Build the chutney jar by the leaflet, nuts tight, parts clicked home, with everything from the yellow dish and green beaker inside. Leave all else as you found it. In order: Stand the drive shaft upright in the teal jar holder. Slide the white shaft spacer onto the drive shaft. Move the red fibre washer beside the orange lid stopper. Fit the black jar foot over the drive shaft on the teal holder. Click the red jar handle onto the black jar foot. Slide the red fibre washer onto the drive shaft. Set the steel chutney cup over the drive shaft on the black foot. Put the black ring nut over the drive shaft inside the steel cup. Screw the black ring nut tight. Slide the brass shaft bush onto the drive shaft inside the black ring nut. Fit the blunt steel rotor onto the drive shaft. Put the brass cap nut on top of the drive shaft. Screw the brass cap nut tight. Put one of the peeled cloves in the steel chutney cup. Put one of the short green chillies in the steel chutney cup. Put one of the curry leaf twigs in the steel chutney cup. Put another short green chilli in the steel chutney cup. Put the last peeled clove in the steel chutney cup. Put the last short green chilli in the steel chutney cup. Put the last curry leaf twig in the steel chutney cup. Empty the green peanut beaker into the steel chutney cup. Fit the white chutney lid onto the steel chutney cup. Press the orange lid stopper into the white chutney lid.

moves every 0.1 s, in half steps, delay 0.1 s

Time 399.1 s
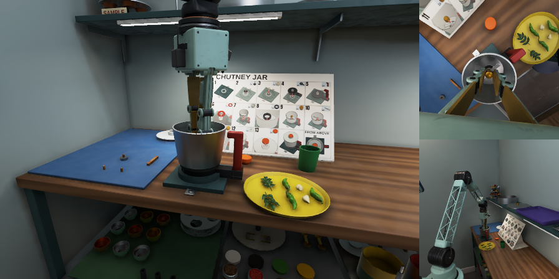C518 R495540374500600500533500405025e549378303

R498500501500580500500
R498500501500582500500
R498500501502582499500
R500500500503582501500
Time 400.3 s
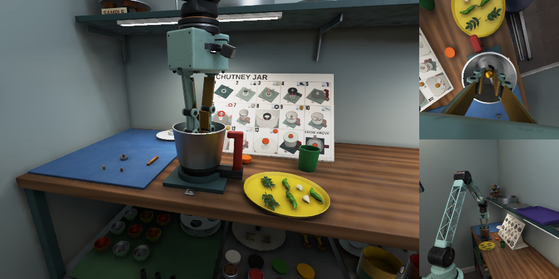C518 R494540374500600500434500424024e548378303

hold
R500500500
hold
R500492500
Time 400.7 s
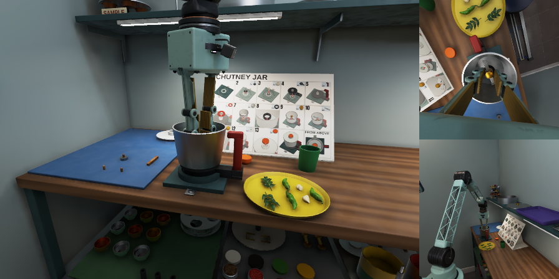C518 R494540374500600500434500425032e549378303

R500482500
R500476500
R500478500
R500488500
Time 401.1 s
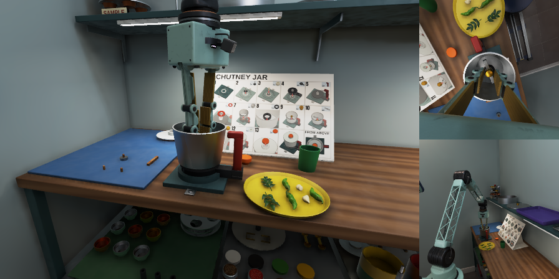C518 R494537374500600501434500424031e550377301

hold
R500502500
R500500500500500500469
hold
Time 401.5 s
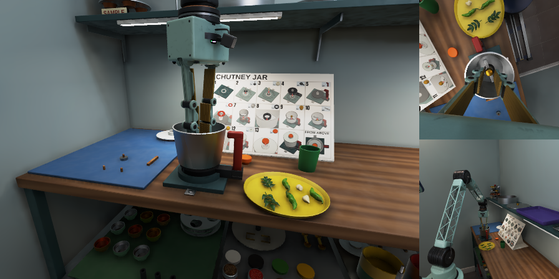C518 R494535374500600500434500424032e550376301

hold
hold
hold
hold
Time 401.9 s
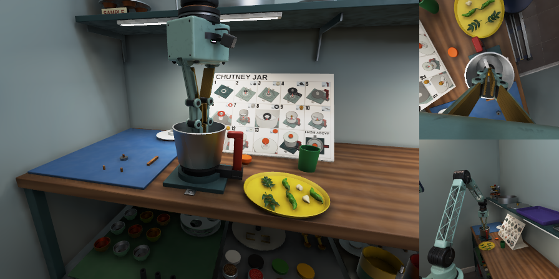C518 R494535374500600500434500424000e550376301

R500504500
R500514500
R500522500
R500526500
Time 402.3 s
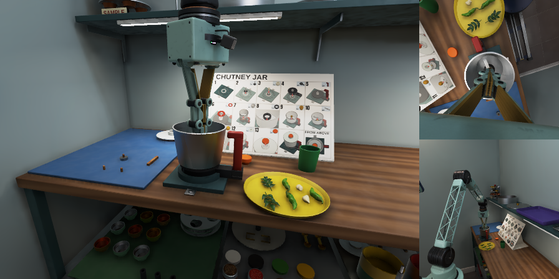C518 R494536374500600500434500424000e550377301

R500534500
R500538500
R500540500
hold
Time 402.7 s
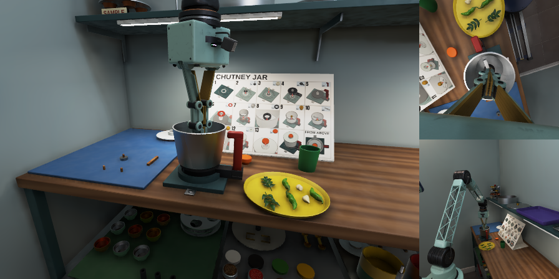C518 R494537374499600501434500424000e550377302

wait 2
R500516500
R500494500499494498526
R500490500499466498500
R500490500500436500500
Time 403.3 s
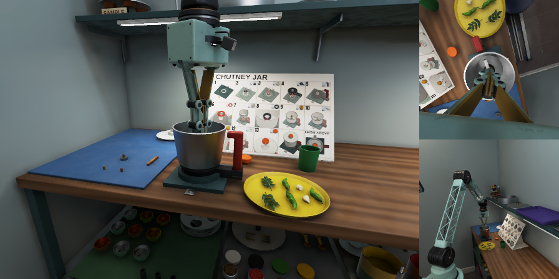C518 R494536374500600500443500418008e550377301

R500498500500422500500
R502500499500420500500
R500500500500422500500
R500498500500422500500
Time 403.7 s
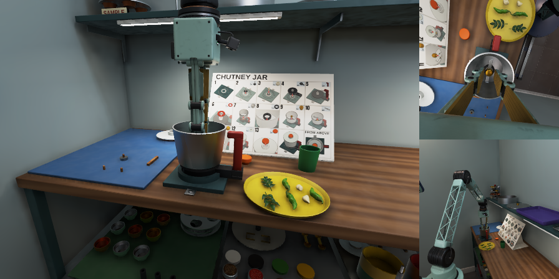C518 R494535374500600500492500400032e550376301

R500500500500420500500
R500502500500430500500
R500506500500462500500
R500512500500488500500
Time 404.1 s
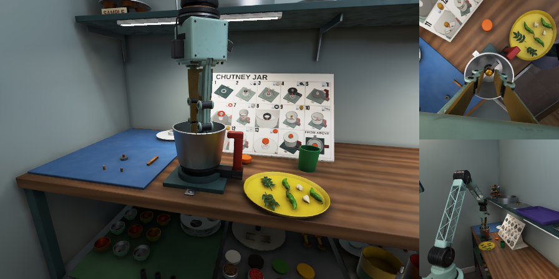C518 R494536374500600500544500410032e550377301

R500516500
R500516500
R500512500
R500508500
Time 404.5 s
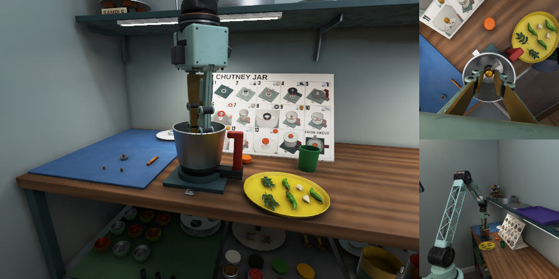C518 R494539374500600500545500411032e549378302

hold
hold
R498500501500500500484
hold
R500500500
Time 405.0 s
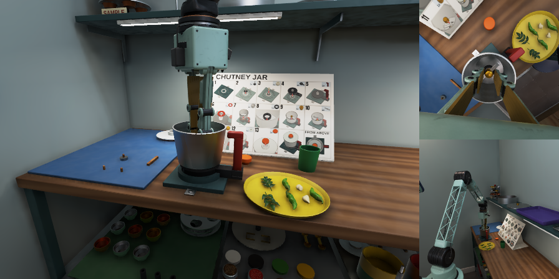C518 R494539374500600500545500411032e549378303

hold
hold
hold
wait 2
R501500502500534500500
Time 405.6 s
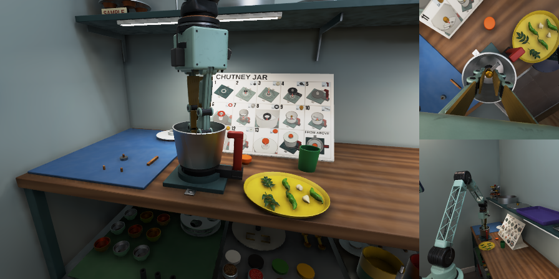C518 R494539374500600500545500411025e549378303

R501500502500568500500
R500500500500580500500
R500500500502582499500
R500500500502582499500
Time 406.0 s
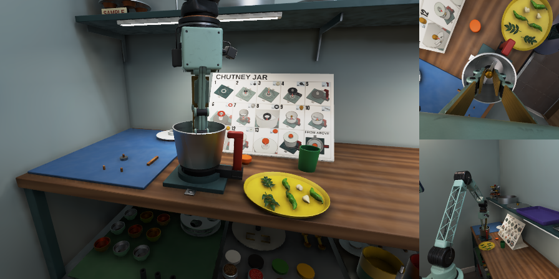C518 R495539374500600500508500400025e549378303

R498500501501582502500
R498500501501582502500
R501500502500572500500
R500500500500542500500
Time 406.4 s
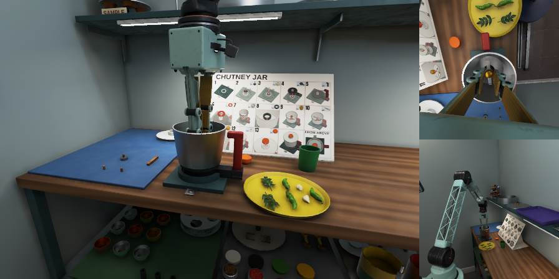C518 R494540374500600500444500417025e549378303

hold
hold
R501500502500500500510
R501500502500500500507
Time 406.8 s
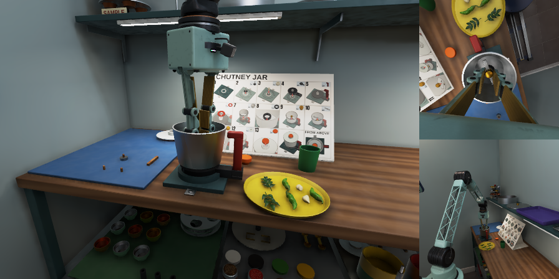C518 R494540374500600500435500424024e549378303

hold
hold
hold
R499494498
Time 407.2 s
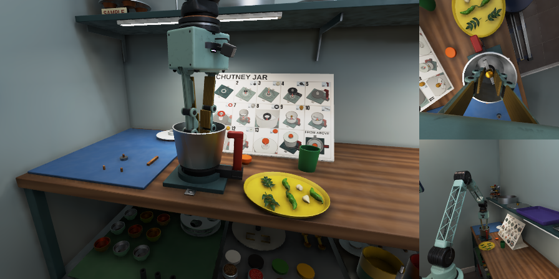C518 R494540374500600500434500424032e549378303

R499486498
R500480500
R500480500
R502486499
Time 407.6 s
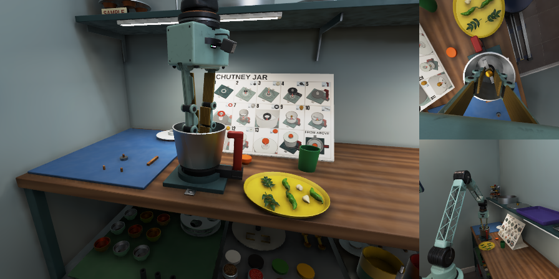C518 R494536374500600501435500424032e550376301

hold
hold
R500502500500500500468
hold
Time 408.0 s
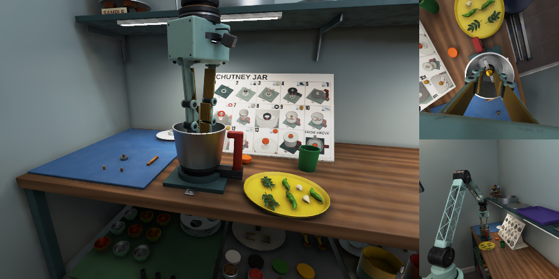C518 R495535374500600500435500424032e550376301

hold
hold
hold
hold
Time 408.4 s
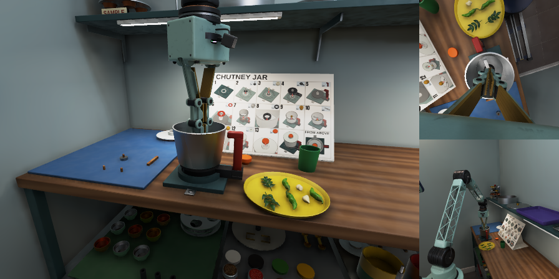C518 R495535374500600500435500424000e550376301

R500502500
R500510500
R500520500
R498526501
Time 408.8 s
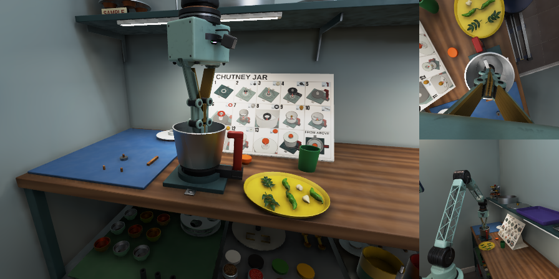C518 R495536374500600500435500424000e550376301

R498530501
R500536500
R500540500
hold
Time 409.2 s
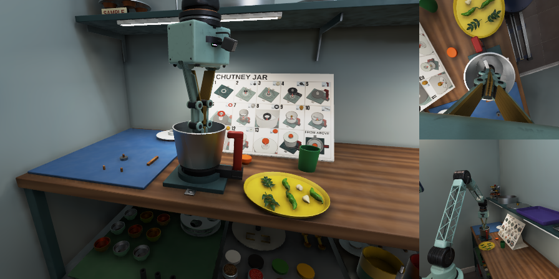C518 R495537374499600501435500424000e550377302

hold
hold
R500528500
R500512500
R502484499
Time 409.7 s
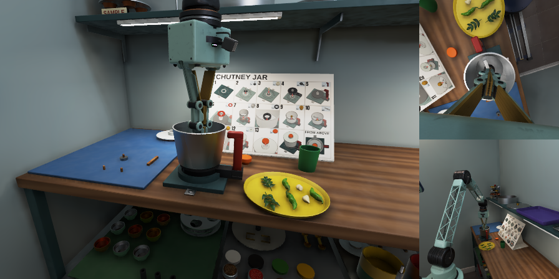C518 R495537374499600500435500424000e550377302

R510452498499498498526
R525430492
R541434489500496500500
R562448483500494500500
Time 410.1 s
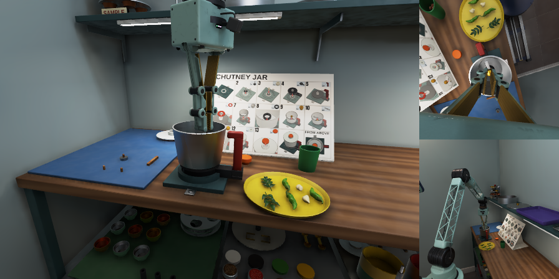C518 R498527373500600500436500424016e554373297

R579460477500490500500
R589476475499490498500
R596490475499490498500
R594512476498488496500
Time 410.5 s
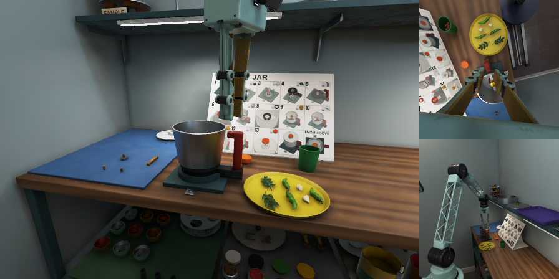C518 R515519368499600501441500419032e566365288

R589528475498488496500
R582550478498488496500
R581564477498488496500
R576574479498490496500
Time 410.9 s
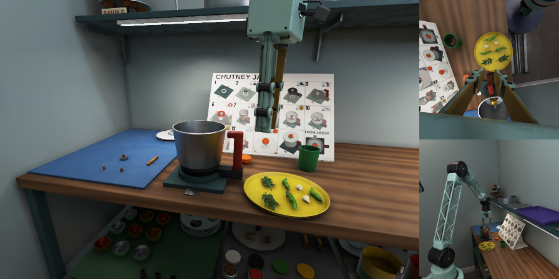C518 R535527363498600501449500414032e575362285

R574574480498490496500
R568570482500490496500
R558564484501490497500
R538554488
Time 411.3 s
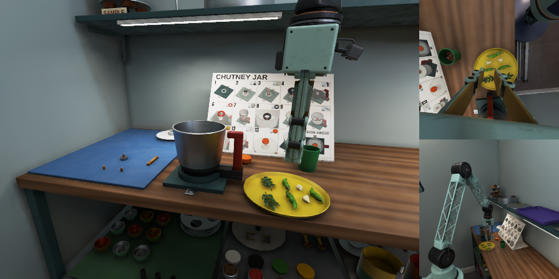C518 R550543359499600500456500410032e578364291

R522544495501498497500
R507530497
R502518499
R499508498
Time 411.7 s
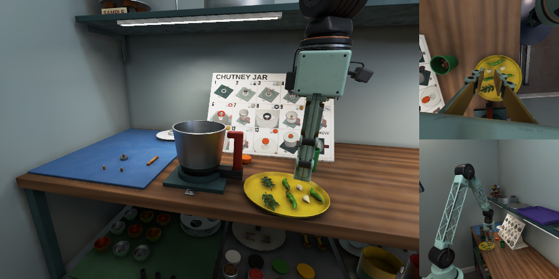C518 R554551357499600500457500410032e578367298

R500502500
hold
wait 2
R500504500500498500500
R500510500500496500500
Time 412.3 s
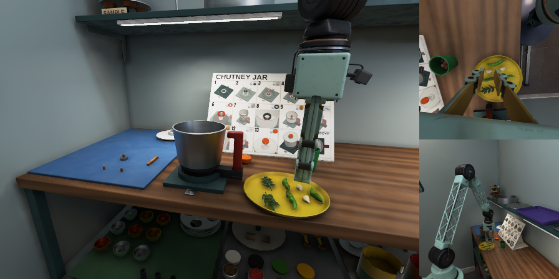C518 R554552357500600501457500410032e577367299

R500518500500494500500
R500524500500494500500
R500526500
R500522500
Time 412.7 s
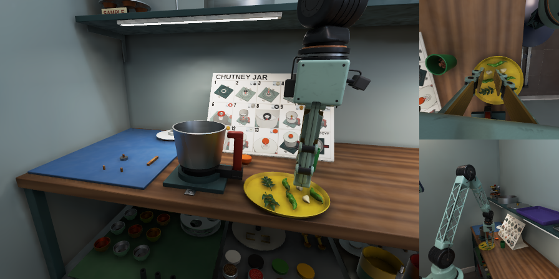C518 R554555357500600500461500408032e576369301

R498516501500500500500
R500510500
hold
hold
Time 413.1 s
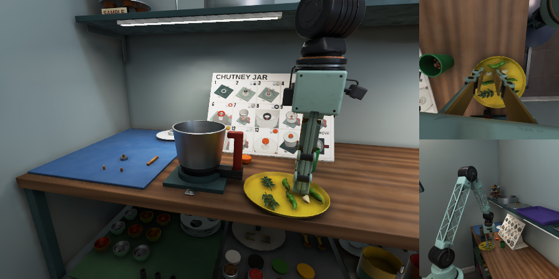C518 R554559357500600500461500408032e575371305

hold
hold
R500500500500500500489
hold
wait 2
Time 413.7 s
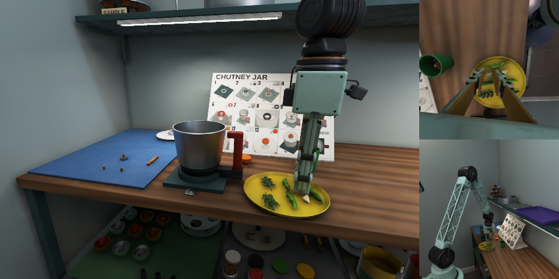C518 R554559357500600500461500408024e575371305

hold
hold
R500500500500500500497
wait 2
R498492501
R496480500
R487460499
R475442497
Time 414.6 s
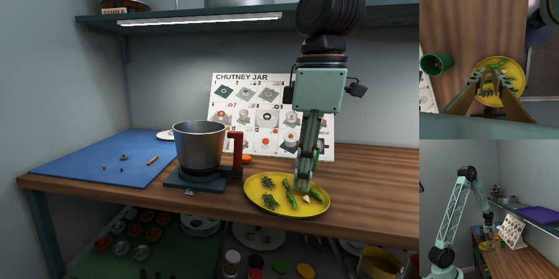C518 R554557357500600500461500408023e575370303

R455432495
R438430496
R424428495
R420428495
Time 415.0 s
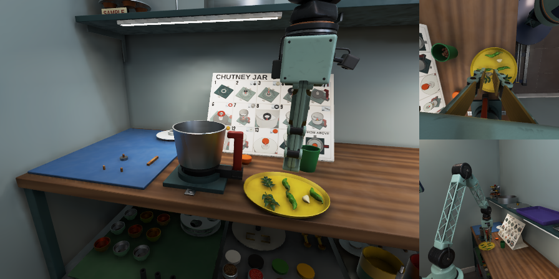C518 R543541357500600501461501408023e574363289

R418434500
R416440507
R417452520
R416464533
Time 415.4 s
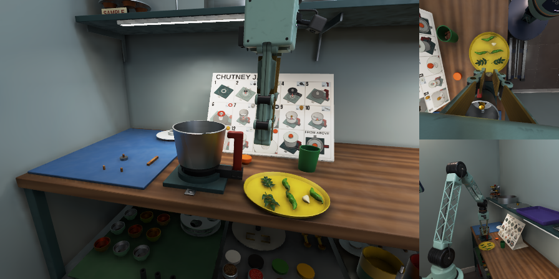C518 R527528357501600501461501408023e571362283

R414480547
R416490557
R420504562
R429516558
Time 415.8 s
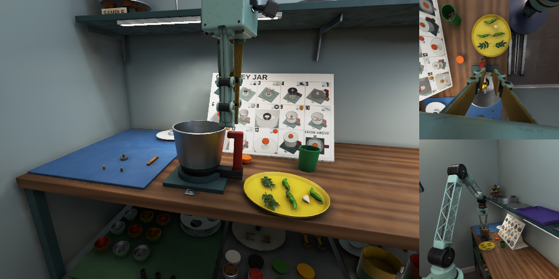C518 R507523368501600500461500408023e560369292

R444528547
R462538533
R477542518
R490540508
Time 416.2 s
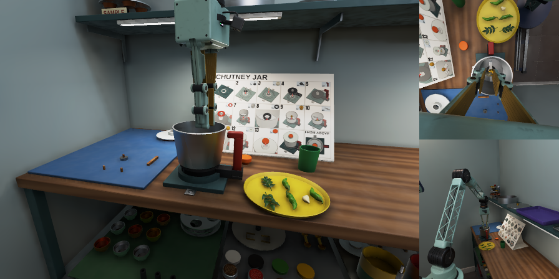C518 R497527376501600499461500408023e553374299

R497530503
R501518502
R500510500
hold
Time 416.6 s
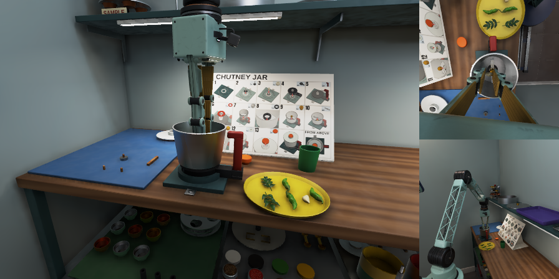C518 R496534377500600500461500408023e551377302

R500500500
hold
R500500500500500500509
hold
hold
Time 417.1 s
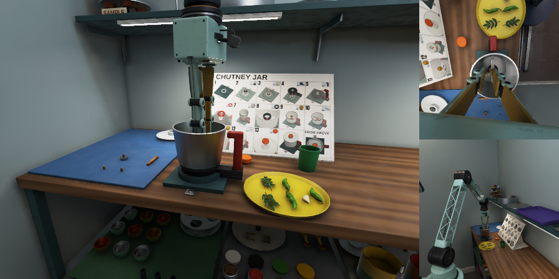C518 R496534377500600500461500408023e551377302

hold
hold
hold
hold
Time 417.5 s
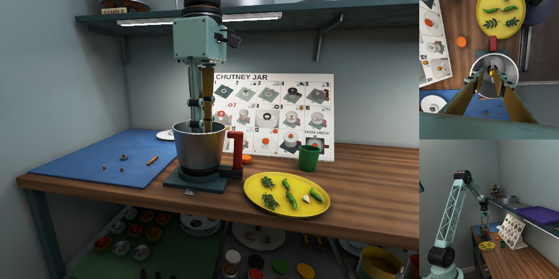C518 R496534377500600500461500408033e551377302

hold
hold
hold
hold
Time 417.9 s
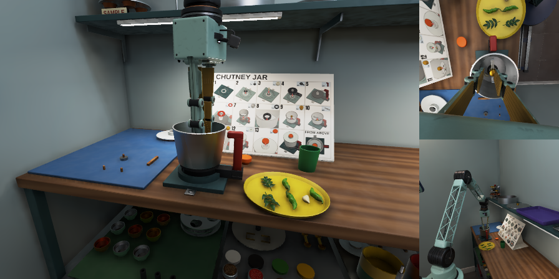C518 R496534377500600500461500408033e551377302

hold
R500488500
R500474500500498500486
R504458494500494500500
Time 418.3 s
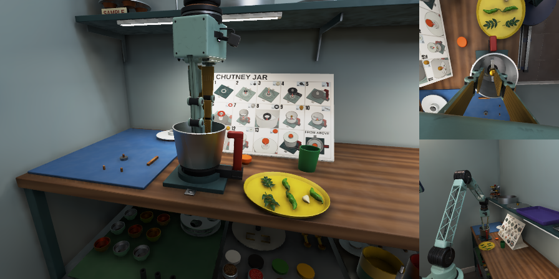C518 R496532377500600500462500408033e552376301

R509452490500490500500
R516460480500482500500
R521476472500474500500
R525490466499468498500
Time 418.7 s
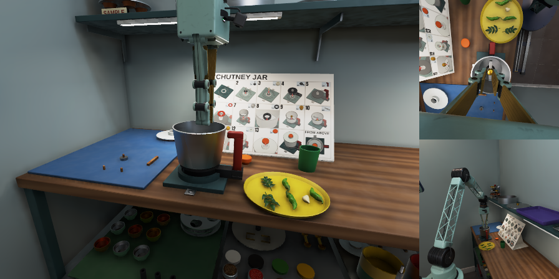C518 R498524374499600501471500404019e555372296

R528496462499466498500
R528500464499464498500
R529500462497464499500
R528500462497466499500
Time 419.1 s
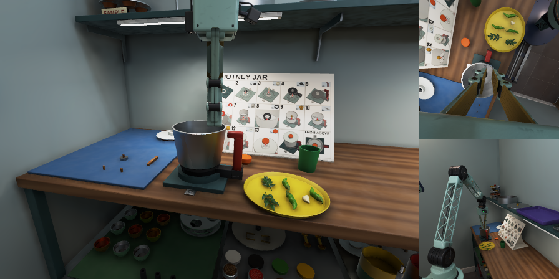C518 R505523365500600501501501400019e561367289

R528500464497464499500
R528500462499464498500
R528500462499464498500
R528500462497466499500
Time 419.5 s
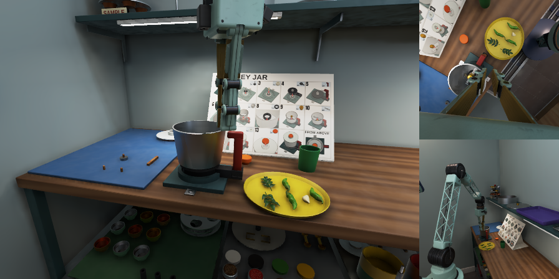C518 R511523357500600501528501404019e565363283

R530504468497466499500
R531508472499464498500
R532510473499464498500
R532516478497466499500
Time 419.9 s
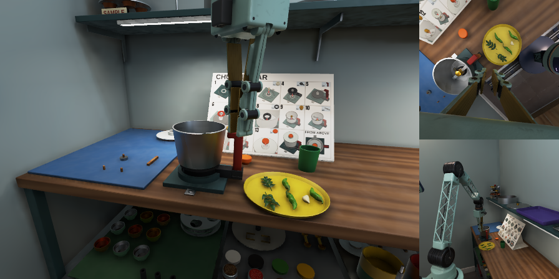C518 R517524351500600501550501413019e568361279

R532520484497466499500
R535524490499464498500
R536528492500464500500
R536530492500464500500
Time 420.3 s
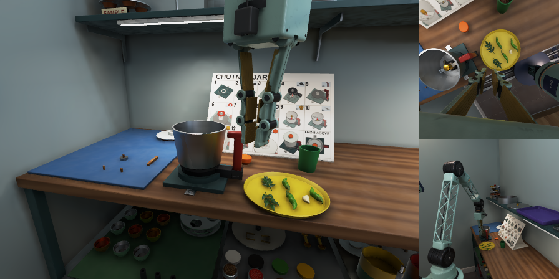C518 R524529348500600500571501430019e571361279

R534530494499464498500
R535530496499466498500
R535530496501466497500
R536530493501464497500
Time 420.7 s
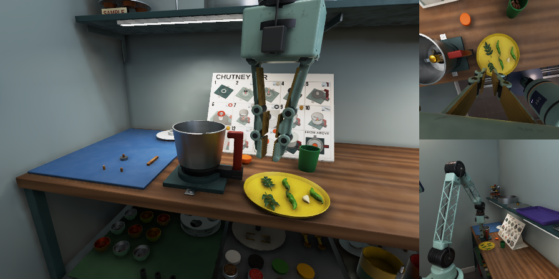C518 R532536346499600500587501451019e572361281

R534530494502464499500
R535530496500464500500
R534528494499466498500
R533530495499470498500
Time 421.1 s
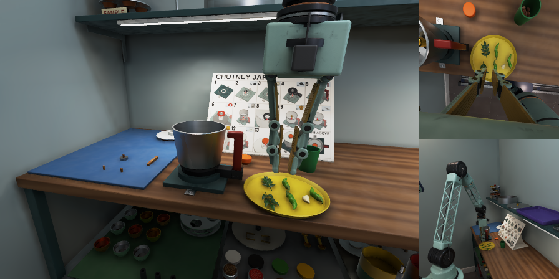C518 R539542345499600500597501477019e573362284

R526528495501474497500
R518528497501482497500
R508528499502492499500
R503524501500498500500
